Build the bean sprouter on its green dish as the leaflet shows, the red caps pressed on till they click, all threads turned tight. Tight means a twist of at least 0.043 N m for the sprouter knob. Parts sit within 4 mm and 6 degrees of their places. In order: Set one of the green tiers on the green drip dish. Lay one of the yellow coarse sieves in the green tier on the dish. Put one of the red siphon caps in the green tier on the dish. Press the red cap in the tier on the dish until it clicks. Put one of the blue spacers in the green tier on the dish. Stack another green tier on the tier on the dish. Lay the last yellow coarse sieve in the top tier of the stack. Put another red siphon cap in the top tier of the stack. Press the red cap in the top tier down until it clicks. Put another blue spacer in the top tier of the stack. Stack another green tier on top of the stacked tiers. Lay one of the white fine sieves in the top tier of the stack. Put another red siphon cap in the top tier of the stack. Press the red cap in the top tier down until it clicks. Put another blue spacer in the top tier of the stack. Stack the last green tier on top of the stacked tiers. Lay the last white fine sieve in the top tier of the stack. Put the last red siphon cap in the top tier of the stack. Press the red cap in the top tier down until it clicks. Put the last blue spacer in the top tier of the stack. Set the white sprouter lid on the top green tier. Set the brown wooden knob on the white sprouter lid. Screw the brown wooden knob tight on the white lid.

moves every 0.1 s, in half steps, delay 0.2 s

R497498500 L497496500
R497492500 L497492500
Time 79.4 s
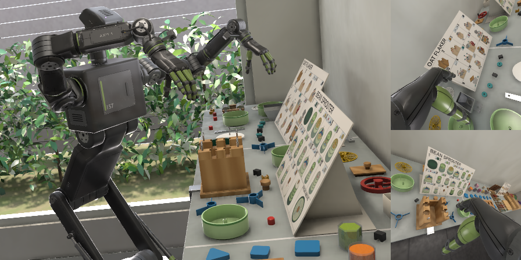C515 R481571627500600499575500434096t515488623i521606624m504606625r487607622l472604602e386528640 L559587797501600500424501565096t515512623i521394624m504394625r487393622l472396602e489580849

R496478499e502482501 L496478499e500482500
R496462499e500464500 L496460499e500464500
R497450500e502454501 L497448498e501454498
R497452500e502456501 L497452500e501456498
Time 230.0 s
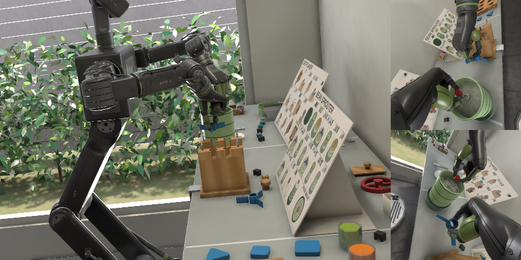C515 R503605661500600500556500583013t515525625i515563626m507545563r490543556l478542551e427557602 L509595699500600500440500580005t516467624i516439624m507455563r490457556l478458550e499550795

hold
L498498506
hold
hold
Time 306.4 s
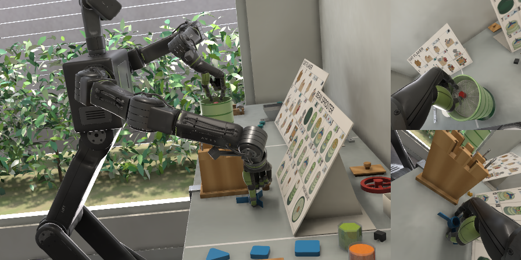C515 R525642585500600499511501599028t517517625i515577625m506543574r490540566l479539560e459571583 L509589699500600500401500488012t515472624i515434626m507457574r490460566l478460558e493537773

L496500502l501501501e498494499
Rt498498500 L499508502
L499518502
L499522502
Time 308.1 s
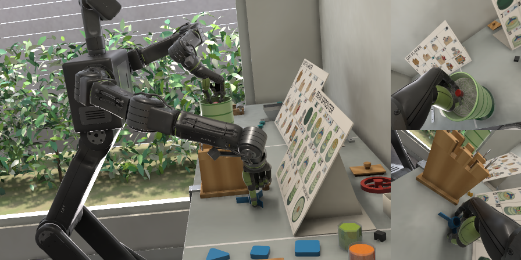C515 R524643585500600500511500599030t514515624i515577625m506543574r490540566l479539560e459571583 L509594699500600500401500488007t515470625i516439626m507457574r490460566l479461560e493539772

Rt501500500 L497494500t501489497i502510497m500500497r500500497
Rt501500500 L497492500t501489497i502510497m500500497r500500497l501499497
Lm500500497
L498496503t501488497i501511497m500500497r499500497l500500498
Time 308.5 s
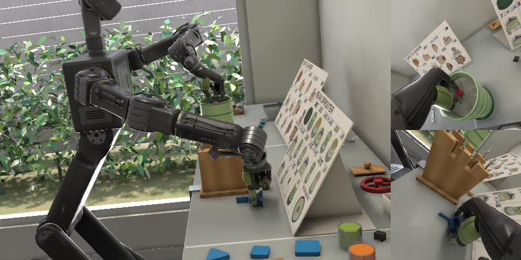C515 R525642585500600499511501599029t514515624i515577625m506543574r490540566l479539560e459571583 L508594699500600500401500488005t515468624i516440625m507457570r491460562l480461556e493539772

Lm500500497l500500498
Rt501500500 Li501511496m500500497r500499497l500500498
Lm500500497l500499498
hold
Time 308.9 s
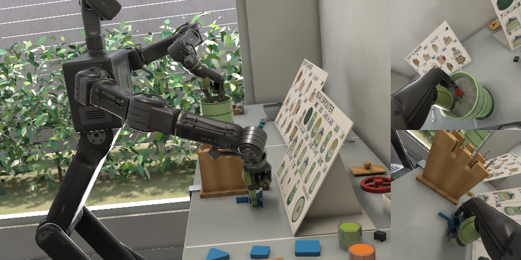C515 R525642585500600499511501599029t514516624i515577625m506543574r490540566l479539560e459571583 L508593699500600500401500488005t515467624i516439626m507456566r490460559l479460553e493539772

Rt501501501 Lm500499498r499499499l500499499
R496498502t501505500i500495500 Lt501493498i501507498m500499499r500499499
R495490504 L499502502t500498500i500502500m500500501r500500501
R496486505t501505500i500495500 L499504502t500502500i500499500r500501501l500501501
R498488503t500504500i500495500 L496502502t500503500i500497500
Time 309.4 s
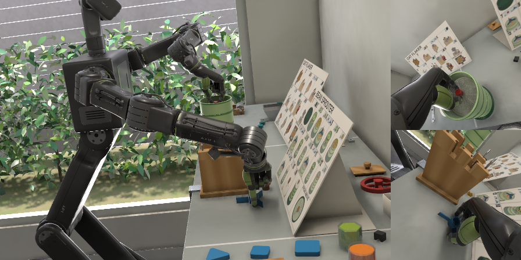C515 R525642585500600499511501599028t514516625i515576625m506543574r490540566l479539560e459571583 L508593699500600500401500488005t515468624i516439625m507456563r490458557l479459552e493539772

Rt500504500i500495500 L498492503t501506500i500494500m500500501r500500501
Rt500504500i500495500 L498468506t501506500i500492500m500499504r500500503l501501504
Rt500504500i500495500 L501450518500504500500t500504500i499495500m499500504r500500504
Rt500504500i500495500 L509450547500510500500i500498500m499500506l500500502
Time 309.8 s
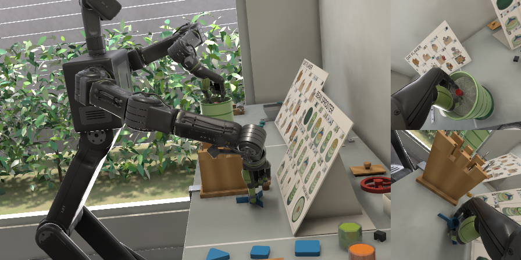C515 R524641585500600500511500599019t515522624i515570625m506543574r490540566l479539560e458570582 L508594699500600500401500488011t515471625i515436626m507456565r490459558l478460552e493539772

Rt500505500i500495500 L518464578500516500500m500501505r500500502l500500502
Rt500502499i500497499 L522496596499520502500m500500505r500500502e457516611
R498490506t500506498i501493498m500500499r500501498l500500499 L521528600499522502500m500500502l501501502
R498474503t500511497i501489497m500500497r500500497l501500497 L520552592500522500500m500500502r500500502l500500502
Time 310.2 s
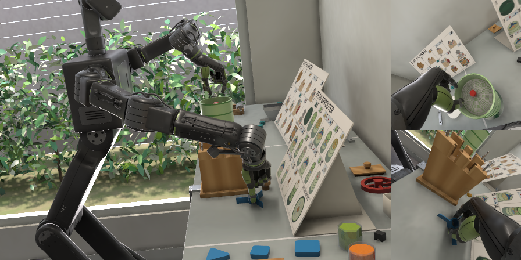C515 R524641585500600500511500599014t515526625i515566626m506543574r490540566l479539560e458570582 L511584708500600500400500495017t515475625i515431626m506456571r490459562l478461556e488536785

R497454500r500500497 L517568579500522500500r500500502l500500502
R498430499500502500500t501512497i501489497m500500497r500500497l501501497 L514582567500522500500r500500502
R497412500500504500500m500500497r500500497e490458487 L512590560498522499500
R496400502500506500500t501509498i501492498m500500497r500500497l500500498 L510592556498522499500
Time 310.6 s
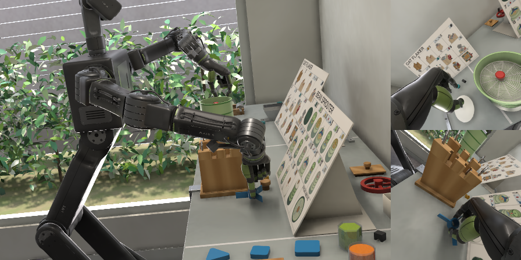C515 R524636586500600500511500599012t515526624i515565625m506543572r490540563l479539557e456568581 L516595728499600500401499512017t515475625i515431626m506457574r490459565l479461559e477547807

R496392502500506500500t501505499i501495499m500500497r500500497l500500498 L510592556500522500500
R496392502500508500500i501496499m500500497r500501498l500500498 L511590554500520500500
R498392503500508500500t500505499m500501498l500501499 L512580550498518499500e465522526
R496394505500508500500r499502500e493458499 L508562539500514497500
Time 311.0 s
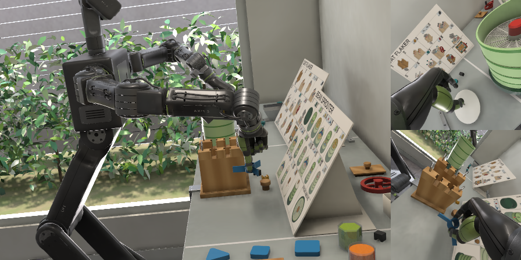C515 R524615586500600500515500599013t515527624i515565625m506544568r490540560l479540555e452559578 L519615740499600500404499529017t515475625i515431626m507457574r490459566l479461559e466558819

R495394514499508502500 L504538524500510497500
R493398532500510503500 L501516511
R489412553502512501500 L499504504500500500500
R486432573500512500500
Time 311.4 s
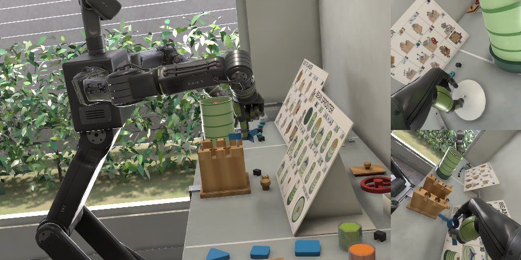C515 R524592587500600499522500598013t515526624i515566625m506544566r490542559l478541554e450550577 L521629749500600500408500540017t515475625i515431626m507457574r490459566l479461559e460562823

R484452589500510500500e484482495
R483472601500510500500e485484496
R482488605500510500500t501506499i501494498m500500501
R483496606500508500500t501507499i501492498m501500500
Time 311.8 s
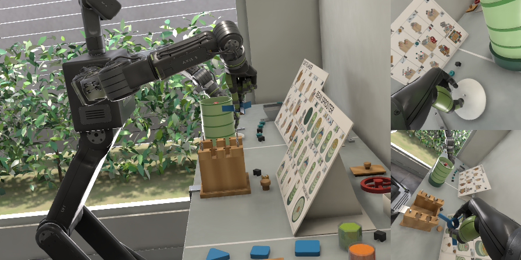C515 R522577602500600500530500595013t515526624i515566625m506544566r490542559l478541554e446546575 L521630749500600500408500540017t515475625i515431626m507457574r490459566l479461559e460562823

R485498605502508501500t501508499i501491498m500500499r500500499l500500499
R483502603502508501500t500507499i500493499m500500498r500500498
R482504605500508500500t500505499i500495499e514484511
R482506605501510498500m500500501r500501500
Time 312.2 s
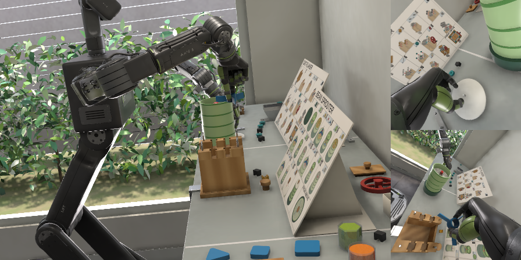C515 R519575625500600499537501593013t515526624i516565625m507544566r490542559l478541553e446544576 L521630749500600500408500540017t515475625i515431626m507457574r490459566l479461559e460562823

R482506605501510498500r500500501l501500501
R483508603502508501500t500507498i501493498
R485510605502508501500t500506499i501495499e541472535
R483514603500508500500t500505499
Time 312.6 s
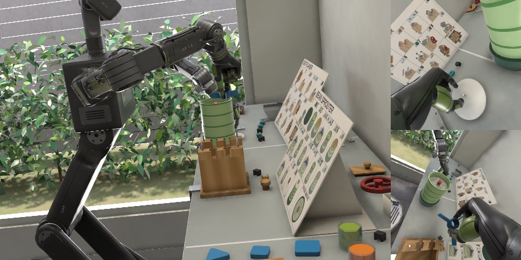C515 R515577648500600499543501590013t515526624i515565625m507544566r490542558l478541553e450541579 L521630749500600500408500540017t515475625i515431626m507457574r490459566l479461559e460562823

R483512603501508498500t500506499i501494499
R483514603501510498500t500507498i501492498
R483514601500510500500m500500499r500500499l500500499e547466560
R483514596500508500500e545464566
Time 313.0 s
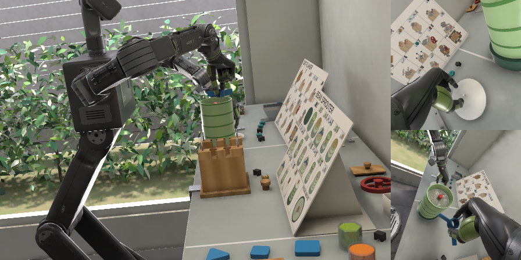C515 R512580672500600499548501588013t515526624i515566626m506544566r490542559l479541554e460535588 L521630749500600500408500540017t515475625i515431626m507457574r490459566l479461559e460562823

R485512587501508498500t501508499i501492498m500500498e541472565
R488508567501506498500t501507499i501493498r500501499l500501499e529480553
R491504544502504501500
R494502518t500505499i500495499m500500501
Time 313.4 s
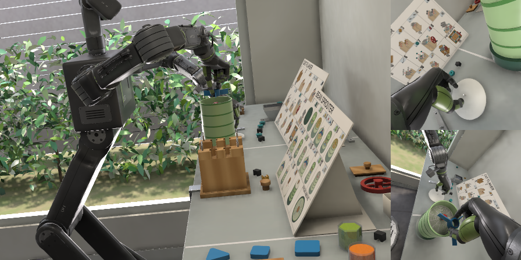C515 R509583693500600499553501585013t515526624i515565625m507544565r490542558l478541553e470528602 L521630750500600500408500540017t515475625i515431626m507457574r490459566l479461559e460562823

Rr500499501l501499501
R498498496501500498500m500500502
Rr500499502
hold
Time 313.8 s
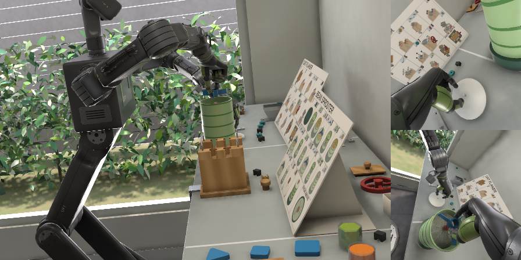C515 R508584699499600500555501584013t515526624i515565626m507544565r490542557l478541552e472526607 L521630750500600500408500540017t515475625i515431626m507457574r490459566l479461559e460562823

hold
R497498498
R496498495 L498498496
hold
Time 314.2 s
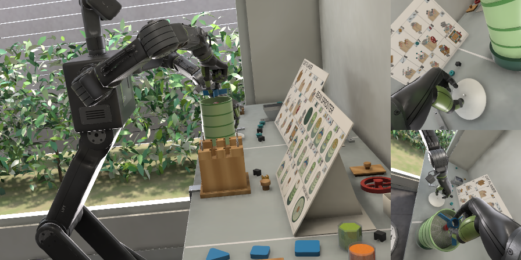C515 R508584699500600500555500584013t515526624i515566626m507544566r490541559l479540553e472526607 L521630750500600500408500540017t515475625i515431626m507457574r490459566l479461559e460562823

R498498496
hold
hold
hold
Lt500502500i499498500
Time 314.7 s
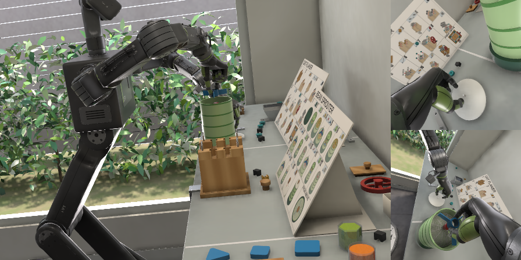C515 R508584699500600500555500584013t515526624i515566626m507544566r490541559l479540553e472526606 L521630749500600500408500540017t515475625i515431626m507457574r490459566l479461559e460562823

Lt500511502i499487502
Lt500524501i500477501
Lt500530499i500473499
Lt500525496i500477496
Lt500515497i500487497
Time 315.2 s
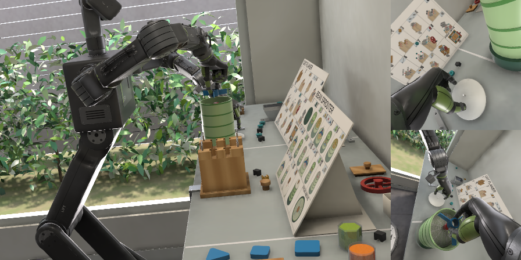C515 R508584699500600500555500584013t515526624i515566626m507544566r490541559l479540553e472526606 L521630749500600500408500540043t515492626i515412627m507457574r490459566l479461559e460562823

hold
hold
hold
hold
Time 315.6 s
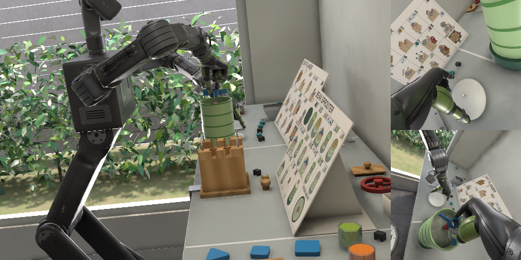C515 R508584699500600500555500584013t515526624i515566626m507544566r490541559l479540553e472526606 L521630749500600500408500540071t515512623i515395624m506457574r490459566l479461559e460562823

hold
R498512496500496500500 L498498496500502500500t500485502i500511502
R498526493500492500500 L498500496498504499500t500483501
R498534493500494500500 L498500499500504497500t500486498i500513499
R498538496 L497500500500504497500t500491492i500511492
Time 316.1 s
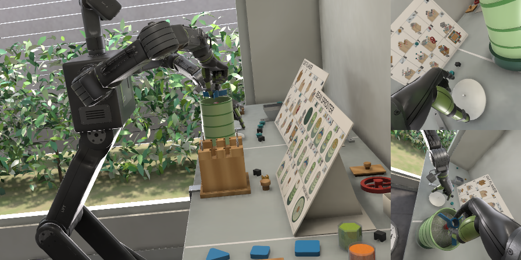C515 R508586699500600500553500585013t515526624i515566626m507544566r490541559l479540553e473527606 L521630749500600500409500541060t515504625i515402625m506457574r490459566l479461559e460562823

R497534498 L497500498498506499500t501489485i500512486
R496528499 L497502498498506499500t501491485i501511484
R498520499 L497502498500504497500t501489490i501510490
R498514499t499505499i501494498m500500501l500500501e503502502 L496500499498504496500t501490496i502510496
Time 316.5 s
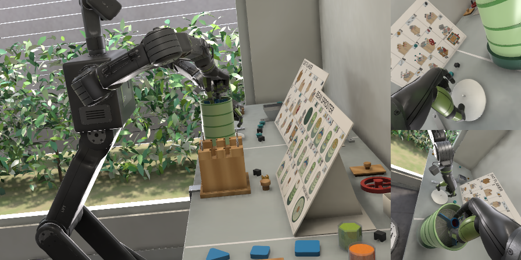C515 R508594698500600500551500586013t515526624i515566626m507544566r490541559l479540553e474531605 L521631749502600499410502544035t516487613i515419615m506457574r490459566l479461559e459563823

R498506499e502498504 L498500499498506496500t501490498i501506499
R497500498 L498502499500506497500t500498499i500505500
L497502498498506499500i500503500
L497502498498506499500t500501500
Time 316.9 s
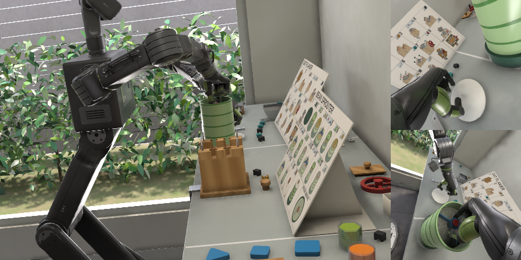C515 R508597698500600500551500586013t514526624i515565625m507544567r490541559l478540554e475532606 L521632749504600498412505548018t517476606i517430608m506457574r490459566l479461559e458563824

L498502499498506496500t500498500
L498502499498506496500t500499500i500502500
L497504498500506497500t500497499i500504498m500500498r500500499l500500499
L497506498t500499500i500501500m499500500r499500500l501500500
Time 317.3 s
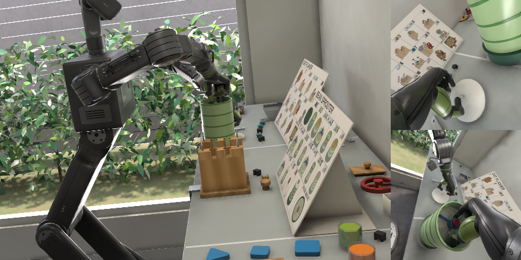C515 R508597698500600500551500586013t514526624i515565625m507544567r490541560l478540554e475532606 L521633749506600496415507552017t517476606i517432608m506457574r490459566l479461559e457563824

L498510499498502499500t501499500i500499500r500500501
L498512499498502499500m500500501r500500501l500500501
L498512499
L497512498
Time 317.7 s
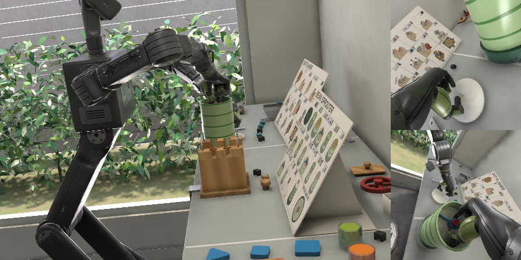C515 R508597698500600500551500586013t514526624i515565625m507544567r490541560l478540554e475532606 L521635749507600495416508554014t517474606i517433607m506457574r490460566l479461559e457564824

L497512498500502500500
L498512499
L498510499
L498506499
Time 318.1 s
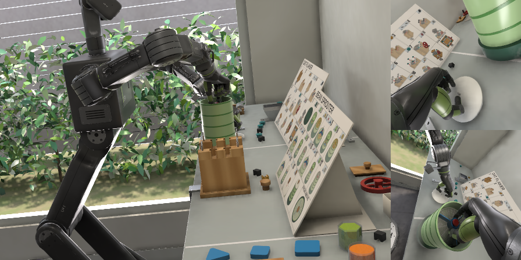C515 R508597698500600500551500586013t514526624i515565625m507544567r490541560l478540554e475532606 L521638749507600495417508555015t518474606i517433607m506457574r490460566l478461560e457566824

L497504498
L497504498
L498502499
L498502499
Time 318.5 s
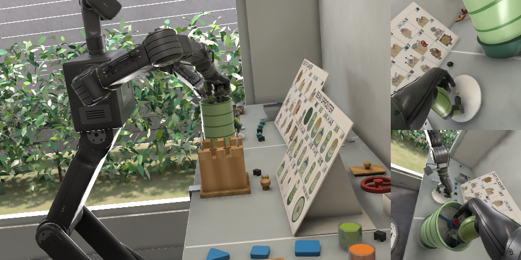C515 R508597698500600500551500586013t514526624i515565625m507544567r490541560l478540554e475532606 L521640749507600495417508555015t518474606i517433607m506457574r490460566l478461560e458566824

Rt502505499i501495499 L498504499
L497504498
Lt500500501
L498504499
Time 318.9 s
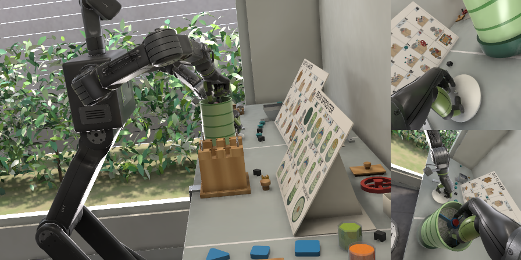C515 R508597698500600500551500586013t515526624i515565625m507544567r490541560l478540554e475532606 L521641749507600495417508555014t517474605i517433607m506457574r490460566l478461560e458567824

hold
Lt500500502
Rt499504499i500496499
Rt500501500i500499500
Rt500499500i500501500 Lt500501502
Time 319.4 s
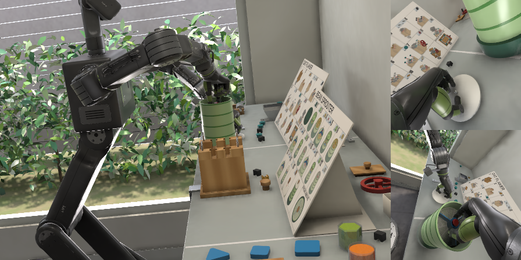C515 R508597698500600500551500586013t516526624i515565625m507544567r490541560l478540554e475532606 L521641749507600495417508555014t517473606i517433607m506457574r490460566l478461560e458567824

Rt500497500i500503500
Rt500495500i500505500
Rt500494500i500506500m500499503r500500502l500500502
Rt500496500i500505500m500499505r500498503
Rm500500506r500498503
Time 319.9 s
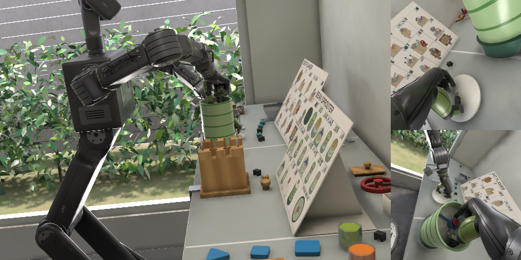C515 R508597698500600500551500586018t515523625i515569625m507544567r490541560l478540554e475532606 L521641749507600495417508555014t517473606i517433607m506457574r490460566l478461560e458567823

R498494499r500499503l500500502
R498476499
R502454494r500500502l500500502
R517440475500498500500t500501500m500500501r500500502
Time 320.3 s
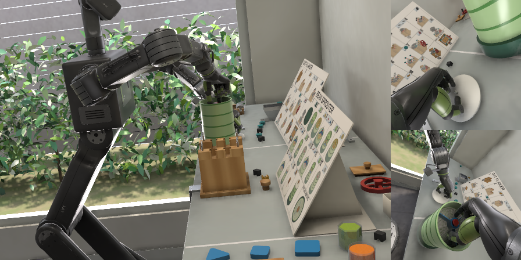C515 R508597698500600500551500586024t515519624i515574625m507544573r490540563l478540556e475532606 L521641749507600495417508555014t517473606i517433607m506457574r490460566l478461560e458567823

R534442456500494500500
R549470437500492500500l501499502
R558500426500492500500e489534466 Lt501501502
R563512422501492498500l501499501e491536470
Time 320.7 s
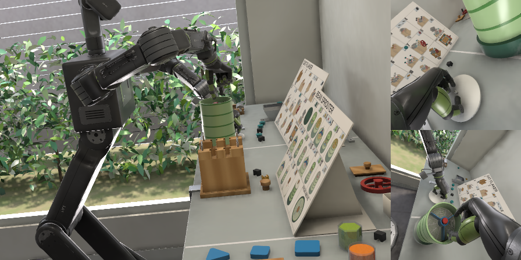C515 R512586693500600500550500587024t515520624i515574625m507544574r490540566l478540558e472531602 L521641749507600495417508555014t517473606i517433607m506457574r490460566l478461560e458567823

R563516422501492498500e494534478
R558520419500492500500
R554524418500492500500
R546530414500492500500
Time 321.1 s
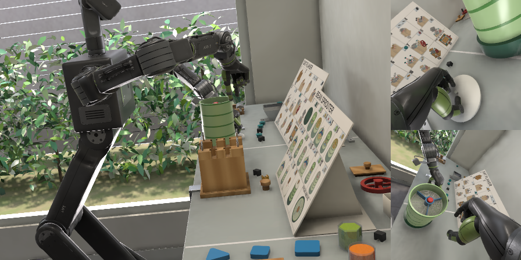C515 R526587677500600500545500589023t515520624i515574625m507544574r490540566l479539560e470539596 L521641749507600495417508555014t517474606i517433607m506457574r490460566l478461560e458567823

R538536413498492499500
R528540412500492497500e489530481
R519546414501492498500e486528482
R509550413500492500500
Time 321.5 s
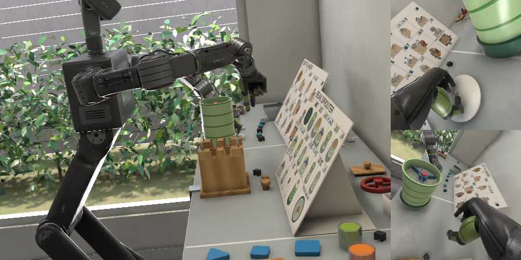C515 R537594658500600500539500592023t515520624i515574625m507544574r490540566l479539560e469548592 L521641749507600495417508555014t517474606i517433607m506457574r490460566l478461560e458567824

R500556416498490499500
R497556416498492499500
R494558417500492500500
R490558419500492500500e487526487
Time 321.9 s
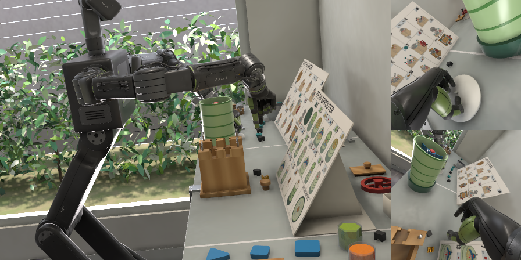C515 R539606639500600500533500594023t515520624i515574625m507544574r490540566l479539560e465555587 L521641749507600495417508555014t517474606i517433607m506457574r490460566l478461560e458567824

R490558419500492500500
R492556423500492500500
R491552427498494499500
R493540444498496499500
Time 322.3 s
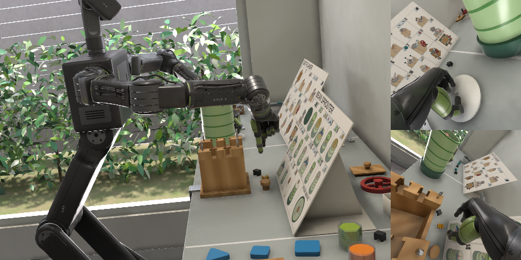C515 R538619621500600500527500596023t515520624i515574625m507544574r490540566l479539560e462561584 L521641749507600495417508555014t517474607i517433607m506457574r490460566l478461560e458567824

R495526461500496500500
R498512483
L497506500498500499500
hold
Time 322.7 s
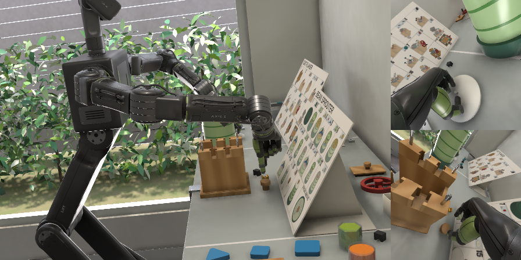C515 R536629608500600500523500597023t515520624i515574625m507544574r490540566l479539560e461567584 L521641749507600495417508555014t517474607i517433607m506457574r490460566l478461560e458567824

hold
hold
hold
hold
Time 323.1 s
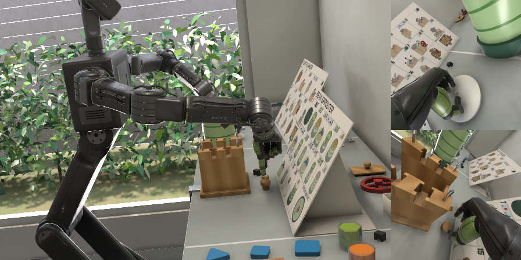C515 R536629607500600500523500597023t515520624i515574625m507544574r490540566l479539560e461567584 L521641748507600495417509555014t517474607i517433607m506457574r490460566l478461560e458567824

R499498502
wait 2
Rt500499500i500502501m499500501 Lt502500501
Rt500492501i501510502m499501512
Rt499481501i503520501m498514534
Rt500474500i506522500m498537546
Rt500476498i506518498m500556536
Ri505512497m502543515
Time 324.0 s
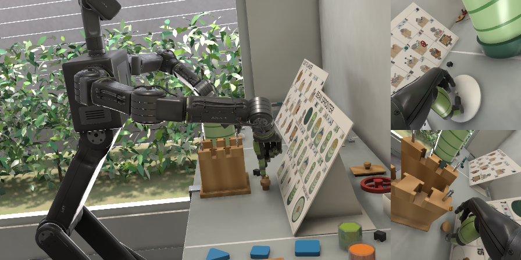C515 R536629607500600500523500597047t515507626i517589627m505550600r490540566l479539560e461567584 L521641748507600495417509555014t517474606i517433607m506457574r490460566l478461560e458567824

Rm502526501
Rm501512499
hold
hold
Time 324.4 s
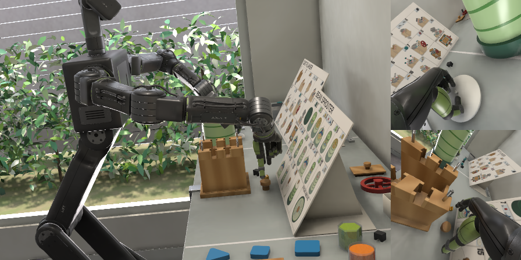C515 R536629607500600500523500597096t515488623i523605624m506602625r490540566l479539560e461567584 L521641748507600495417509555014t517474606i517433607m506457574r490460566l478461560e458567824

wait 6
L496500502t501495501i500505501
L496494502t500495500
Li501505500
L498494503t500498499i501506499
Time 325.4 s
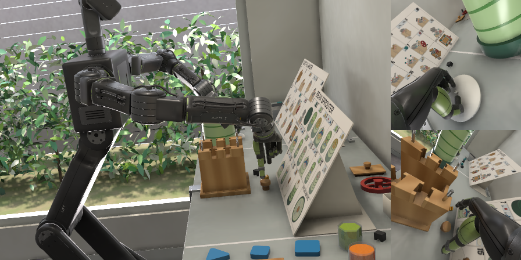C515 R536629607500600500523500597096t515488623i523605624m506607625r490540566l479539560e461567584 L521640749507600495417509555011t518471607i517435608m506457574r490460566l478461560e458567824

Li501506500
Lt500498500i500505500
L498500499t500497500i500505500
Lt500496500i501505500
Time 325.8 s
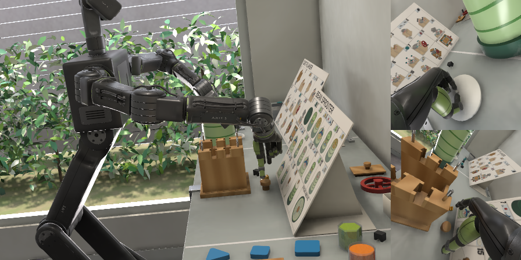C515 R536629607500600500523500597096t515488623i523605624m506607625r490540566l479539560e461567584 L521640749507600495417509555004t518468606i519442608m506457574r490460566l478461560e457567824

Lt500496500i501505500
R499498502 L499498502t500497500
Lt500501499i500501499
Lt500498498i500503497m500500499r500500499l501500499
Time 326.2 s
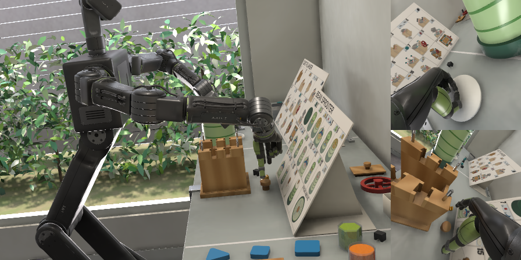C515 R536629607500600500523500597096t515488623i523605624m506607625r490540566l479539560e461567584 L521640749507600495417509555000t518465607i519447609m506457574r490460566l478461560e457567824

Lt501496497i501505496m500500497r500500497l501500497
Lt501494497i501505497
Li501506498m500500497r500500497l501500497
Lm500500497r500500497l501500497
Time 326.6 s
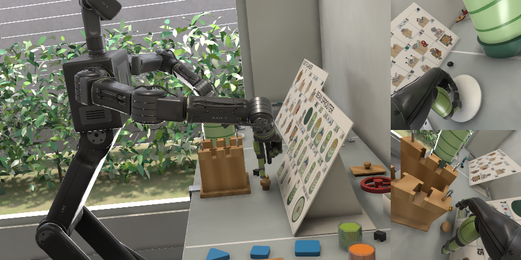C515 R536629607500600500523500597096t515488623i523605624m506607625r490540566l479539560e461567584 L521640749507600495417509555000t518464606i519448607m506457573r490460565l479461559e457567824

Lt500494498i501506497m500500497r500500497
Lm500500497r500500497l500500498
L497498500m500500497r500500497l500500498
hold
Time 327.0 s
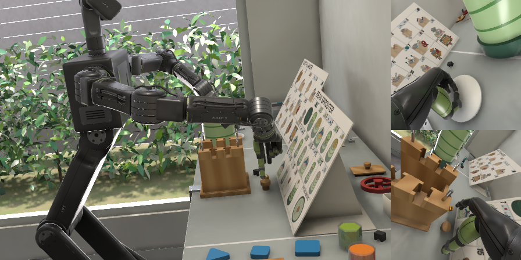C515 R536629607500600500523500597096t515488623i523605624m506607625r490540566l479539560e461567584 L521640749507600495417509555000t517464606i519449608m506457568r490460561l480461555e457567824

Lt501494497m500500497r500499498l500499498
hold
hold
Lm500499498r499499499l500499499
hold
